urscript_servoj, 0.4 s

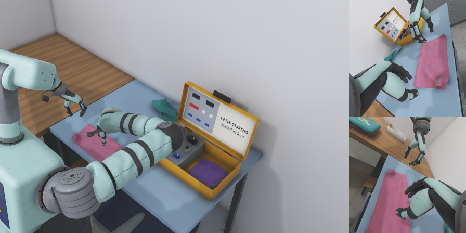R joints 98 32 -94 106 71 -44 63, 415 98 885, -6 4 -100, 48 88 1, 39, tips 13 13 104, 18 65 105, 3 66 105. L joints 62 95 -73 122 99 -34 7, 433 284 891, -4 -4 -100, -74 68 0, 29, tips 12 -19 104, 18 -60 105, 3 -60 105. Torso joints 226. Base. Camera -219 -754 1910, 60 47 -65, 65 -76 6
servoj([1.7069, 0.5558, -1.6466, 1.8481, 1.2461, -0.7658, 1.0931]) # right
rq_move(130) # right
set_thumb([0.013, 0.013, 0.104]) # right
set_index([0.018, 0.065, 0.105]) # right
set_middle([0.003, 0.066, 0.105]) # right
servoj([1.0750, 1.6540, -1.2664, 2.1243, 1.7350, -0.5954, 0.1279]) # left
rq_move(165) # left
set_thumb([0.012, -0.019, 0.104]) # left
set_index([0.018, -0.060, 0.105]) # left
set_middle([0.003, -0.060, 0.105]) # left
set_torso([0.226])
set_base([0.000, 0.000, 0.0000])

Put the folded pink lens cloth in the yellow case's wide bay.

servoj([1.7362, 0.4755, -1.6794, 1.6742, 1.5387, -0.6075, 0.5416]) # right
rq_move(131) # right
set_thumb([0.013, 0.014, 0.104]) # right
set_index([0.018, 0.066, 0.105]) # right
servoj([1.0863, 1.6638, -1.2465, 2.0601, 1.8806, -0.6280, 0.0234]) # left
rq_move(164) # left
set_thumb([0.013, -0.019, 0.104]) # left
